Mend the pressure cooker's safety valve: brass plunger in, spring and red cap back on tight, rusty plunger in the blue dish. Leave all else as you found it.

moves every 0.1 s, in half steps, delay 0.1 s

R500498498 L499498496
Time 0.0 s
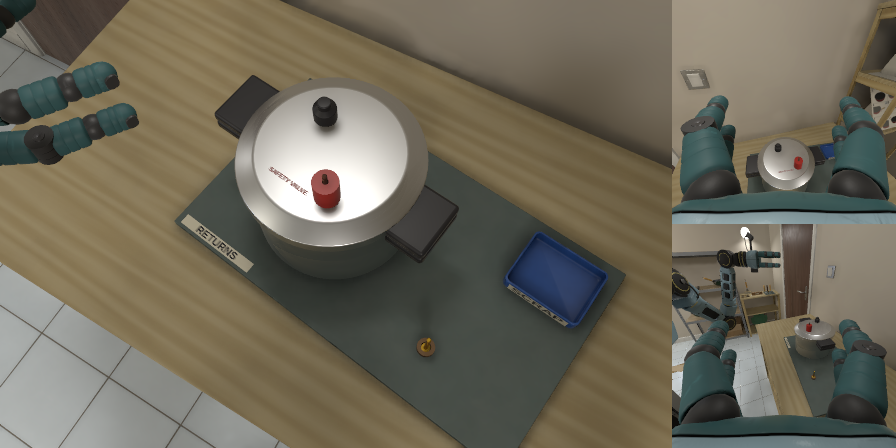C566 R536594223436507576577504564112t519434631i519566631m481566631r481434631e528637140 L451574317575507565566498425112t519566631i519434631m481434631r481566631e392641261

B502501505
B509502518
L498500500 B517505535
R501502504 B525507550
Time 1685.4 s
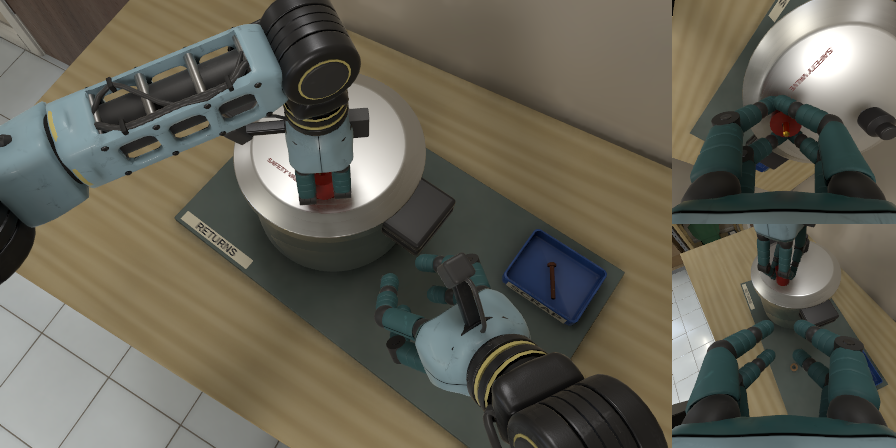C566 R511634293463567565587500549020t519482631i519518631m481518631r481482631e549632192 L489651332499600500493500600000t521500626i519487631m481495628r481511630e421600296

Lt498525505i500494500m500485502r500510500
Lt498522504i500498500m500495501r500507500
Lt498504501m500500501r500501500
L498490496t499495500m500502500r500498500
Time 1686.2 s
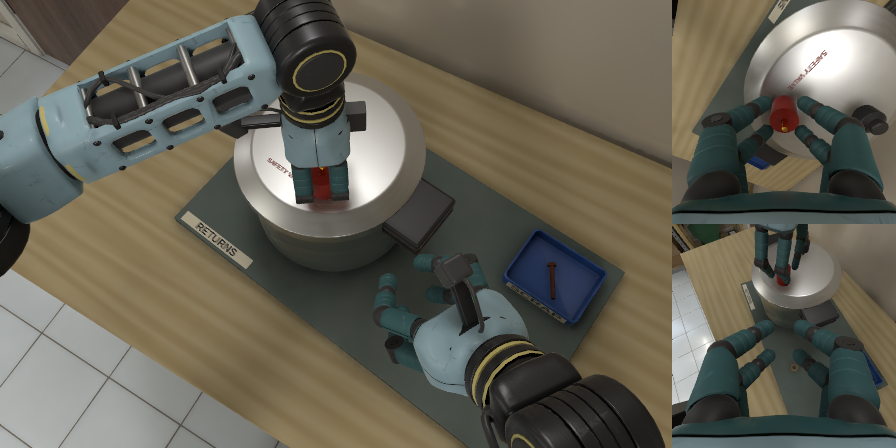C566 R511634293463567565587500549020t519482631i519518631m481518631r481482631e549632192 L488647332500600500494500600024t519520631i519480631m481480631r481520631e420597297

L482428504509492489500
L465440507516488479500e426488519
L453452509523484474500
L447462511525482470500
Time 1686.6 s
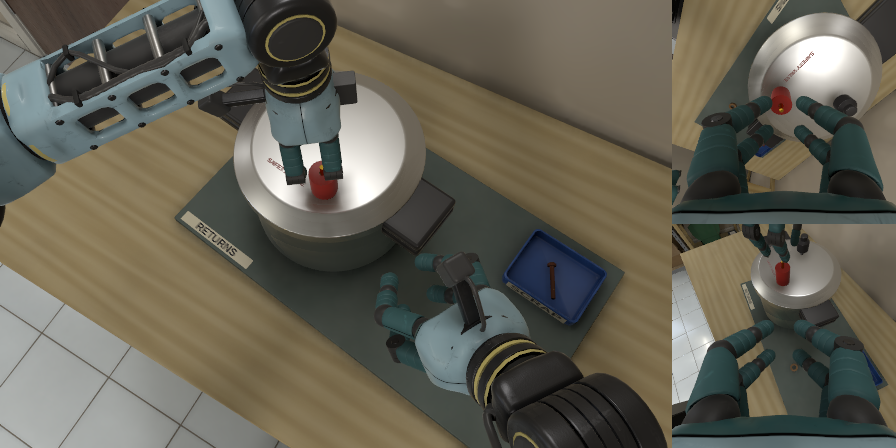C566 R511634293463567565587500549020t519482631i519518631m481518631r481482631e549632192 L485636334507600506489494599024t519520631i519480631m481480631r481520631e410595299

L447468511525480468500
L446470513525480468500
L449470511525480468500
L449472511527480468500
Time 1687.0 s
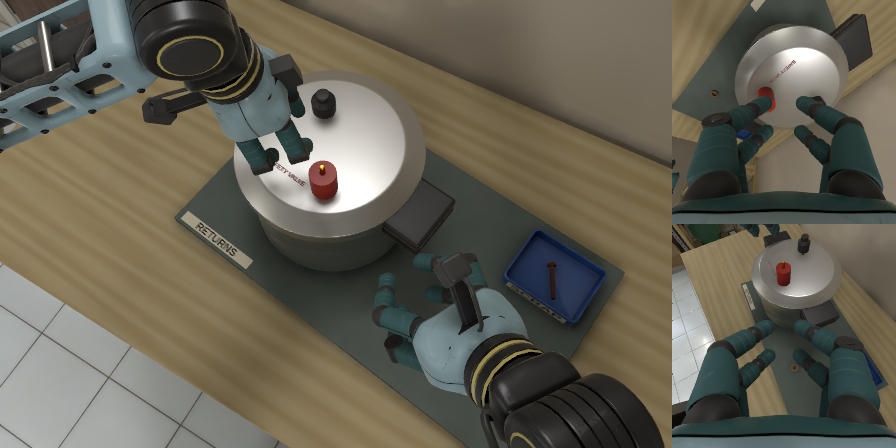C566 R511634293463567565587500549020t519482631i519518631m481518631r481482631e549632192 L477631337523595523476483596024t519520631i519480631m481480631r481520631e392597299

L451472511525480468500
L457476508523484474500
L467480505516488479500
L480486502511492487500
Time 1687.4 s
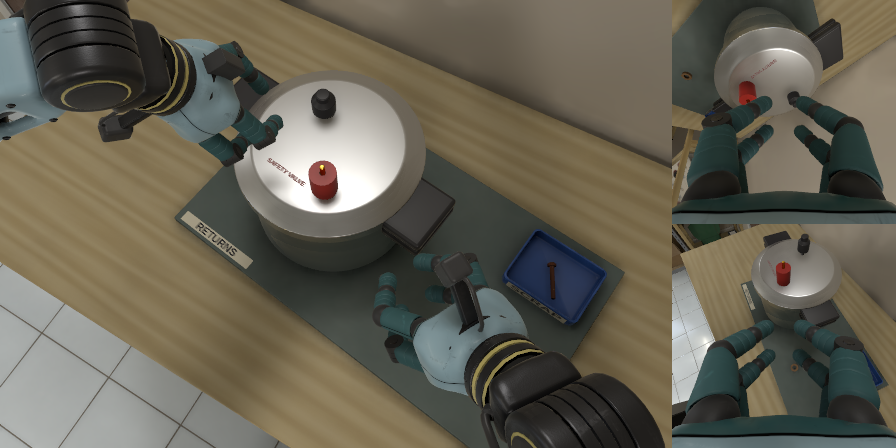C566 R511634293463567565587500549020t519482631i519518631m481518631r481482631e549632192 L470626339535585539463475589024t519520631i519480631m481480631r481520631e378597296

hold
L496496500
hold
hold
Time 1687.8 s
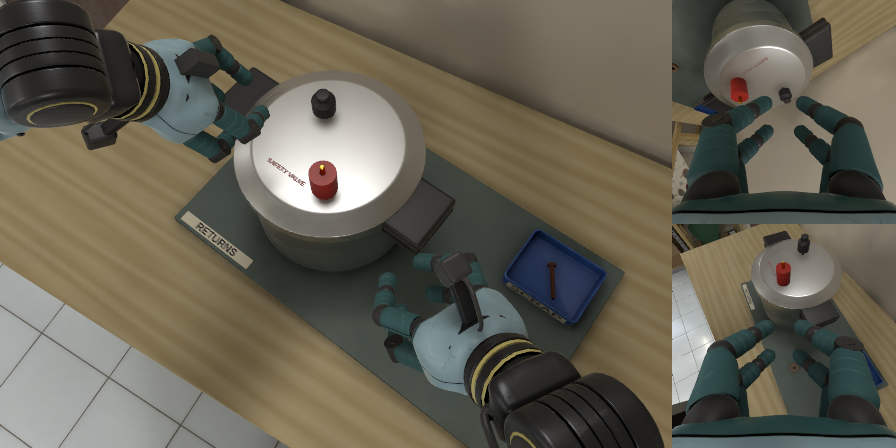C566 R511634293463567565587500549020t519482631i519518631m481518631r481482631e549632192 L468625340537583542459473587024t519520631i519480631m481480631r481520631e376598295

hold
hold
hold
L500500498
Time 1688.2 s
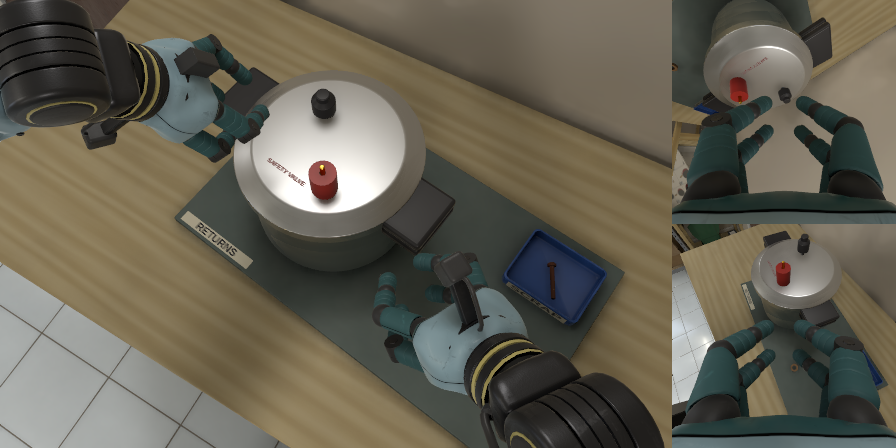C566 R511634293463567565587500549020t519482631i519518631m481518631r481482631e549632192 L468625340537583542459473587024t519520631i519480631m481480631r481520631e376598295

hold
hold
hold
hold
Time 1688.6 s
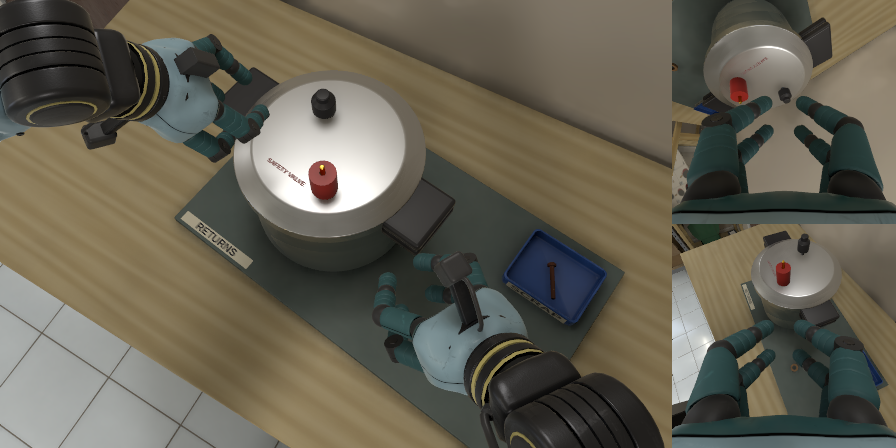C566 R511634293463567565587500549020t519482631i519518631m481518631r481482631e549632192 L468625340537583542459473587024t519520631i519480631m481480631r481520631e376598295

done
